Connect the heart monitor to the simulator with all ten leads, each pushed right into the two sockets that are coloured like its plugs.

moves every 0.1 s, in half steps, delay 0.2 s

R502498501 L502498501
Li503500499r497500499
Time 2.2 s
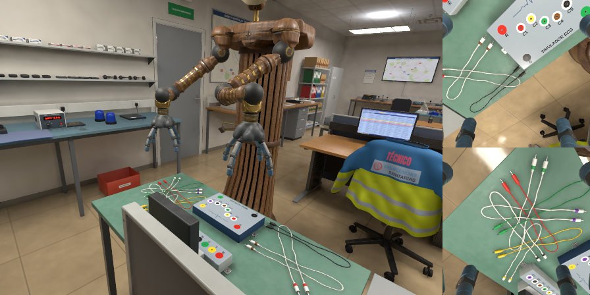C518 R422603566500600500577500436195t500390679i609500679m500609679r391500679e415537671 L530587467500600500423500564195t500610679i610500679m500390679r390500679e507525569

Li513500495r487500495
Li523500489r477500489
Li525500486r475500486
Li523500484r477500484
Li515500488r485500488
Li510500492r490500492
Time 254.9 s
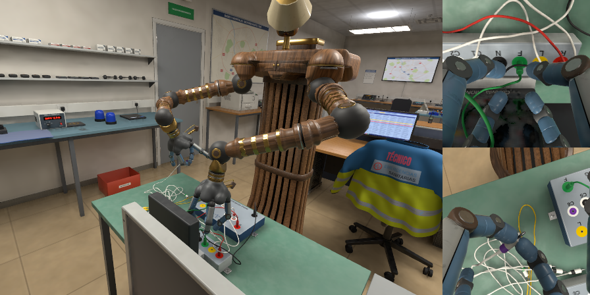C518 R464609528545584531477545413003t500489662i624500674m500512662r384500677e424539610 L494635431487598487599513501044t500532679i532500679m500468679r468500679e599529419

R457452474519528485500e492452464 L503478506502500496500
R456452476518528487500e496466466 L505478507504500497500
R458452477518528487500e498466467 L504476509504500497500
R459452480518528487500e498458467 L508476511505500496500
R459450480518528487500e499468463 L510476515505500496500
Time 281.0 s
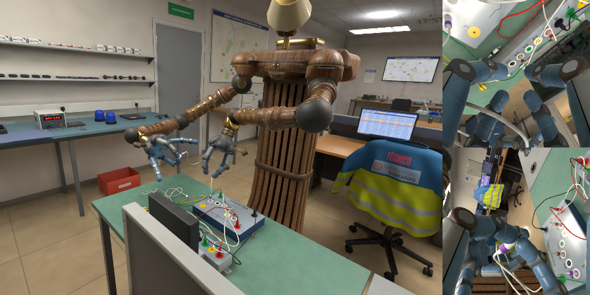C518 R463593475586519452507587548003t500489662i623500675m500512662r384500677e442577605 L494606485460583461570501429037t500528679i529500679m500472679r471500679e576526426

R534510471 L507482483475520516500e505468496
R514502492 L505484482476520514500
L505484482476520514500
R501498503 L505484482476520514500
L504484480477520517500
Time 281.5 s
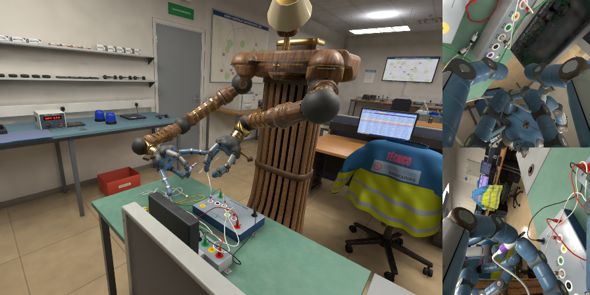C518 R472598466586519452507587548003t500489662i623500675m500512662r384500677e444580600 L494602480441567454555492417037t500528679i529500679m500471679r471500679e578518424

L504484480477520517500
L503482481476520514500
Re499496493 L501482485476520514500e509472496
L497482485475522516500e511478497
Re502496492 L495484488478522515500e525498491
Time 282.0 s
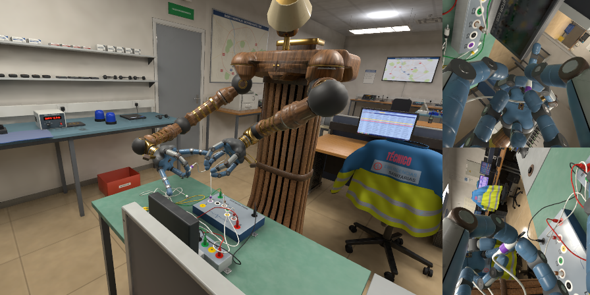C518 R472598466586519452507587548003t500489662i623500675m500512662r384500677e444580600 L494596474424547455540480411037t500528679i529500679m500471679r471500679e581512423

Re502502492 L491486495479518514500e533520489
L492490502482516513500e533534490
L495494504488510509500e519524494
hold
hold
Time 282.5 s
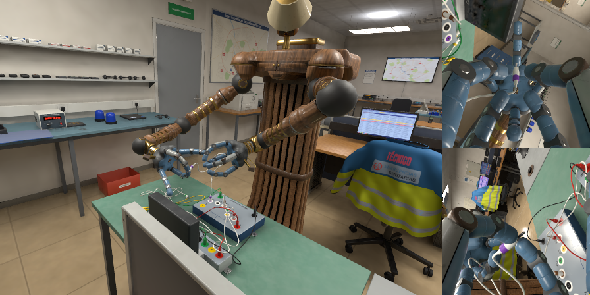C518 R472598466586519452507587548003t500489662i623500675m500512662r384500677e444580600 L491592473412529462528467410037t500528679i529500679m500471679r471500679e588515421

hold
hold
hold
R502498501 L500500500
hold
R501498503
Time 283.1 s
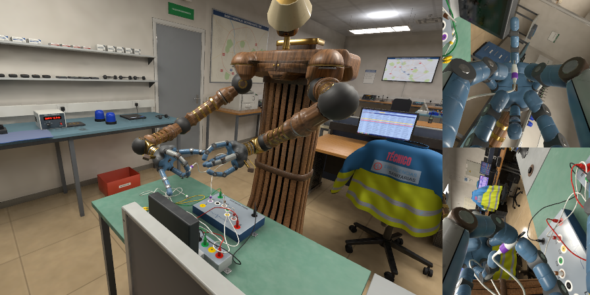C518 R472598467586519452507587548003t500489662i623500675m500512662r384500677e444580600 L491592473412527462528466410037t500528679i529500679m500471679r471500679e588516421

hold
hold
L491496513501502498500
L476492523
R502498501 L463490526503500499500
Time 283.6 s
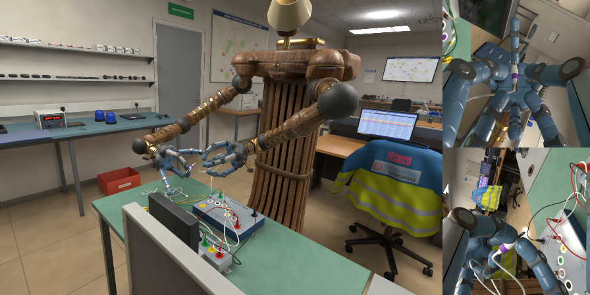C518 R472598467586519452507587548003t500489662i623500675m500512662r384500677e444580600 L490592474411528463527466410037t500528679i529500679m500471679r471500679e587516421

L458492523503500499500
L459500505
L463510484e490492501
L473516474e497494501
L480516473t500497500i497500500m500503500r503500500e506498497
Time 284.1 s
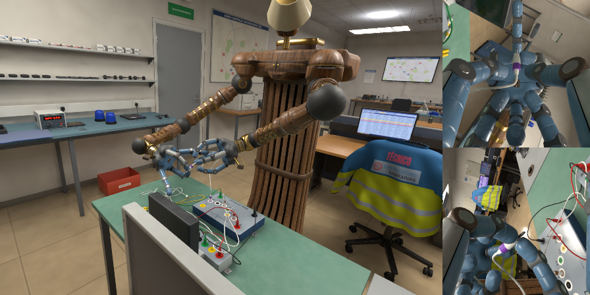C518 R472598467586519452507587548003t500489662i623500675m500512662r384500677e444580600 L479592476412529463527467409037t500528679i529500679m500471679r471500679e580517423

L487512477t500495500i494500500m500506500r506500500e506496497
L494506485t500495500
L498504495t500495500i494500500m500506500r506500500
Lt500495500i494500500m500506500r506500500
L502498501t500495500i494500500m500506500r506500500
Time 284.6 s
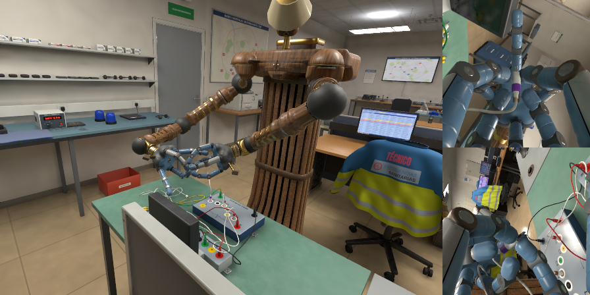C518 R472598467586519452507587548003t500489662i623500675m500512662r384500677e444580600 L475595471411529463527467409026t500523679i523500679m500477679r477500679e581516423

Lt500495500i494500499m500506499r506500499
Lt500495500i498500499m500506499r506500499
Lt500495500i499500499m500506499r506500499
Lt500495500m500501500r501500500
Lt500498499i497500499m500503498r503500498
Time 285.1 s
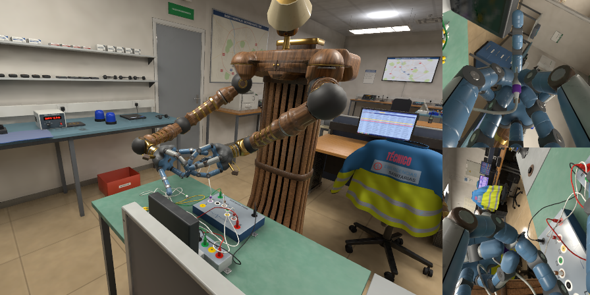C518 R472598467585519452507587548003t500489662i623500675m500512662r384500677e444580600 L475595471412529463527467409013t500516679i519500679m500483680r483500680e581516423

Lt500491495i486500494m500514493r514500493
Lt500482489i474500485m500528483r527500483
Lt500480488i471500482m500530481r530500481
hold
Lt500480487i469500479m499531479r531499479
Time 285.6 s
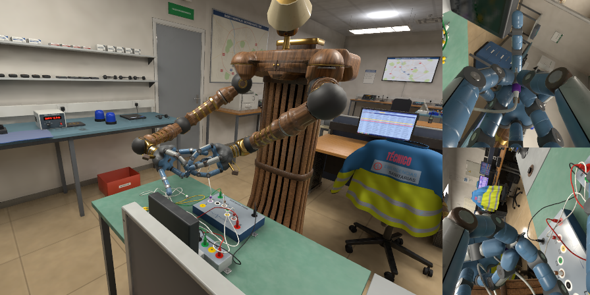C518 R472598467585519452507587548004t500489662i623500675m501512662r384500677e444580600 L475596471412529463527467410007t500513678i516500679m501486679r486501679e581516423

Lt500478485i467500476m498534476r534499476
Rt500511492i505500497m499482486 Lt500477484i465500474m498535474r535499474
Rt500504497i502500499m500493495 Li470499477
Rt500499500i501500500m501500500 Li470499478
Rt500498500m500501500
